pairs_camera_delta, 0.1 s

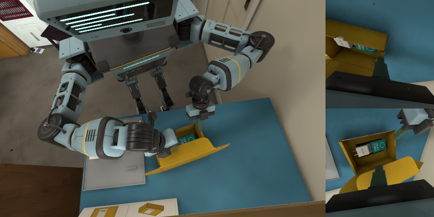R 39 141 588, 48 30 83, 82 -49 -30, 0. L 168 85 717, 11 81 58, 97 -22 13, 0. Base. Camera 798, -9 -38 -92

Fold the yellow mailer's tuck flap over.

R: position x=-3 y=-9 z=-16 rotation rx=+0.0 ry=-0.3 rz=+0.2 | L: position x=+3 y=-3 z=-3 rotation rx=+1.6 ry=-0.1 rz=-0.1 grip=+1
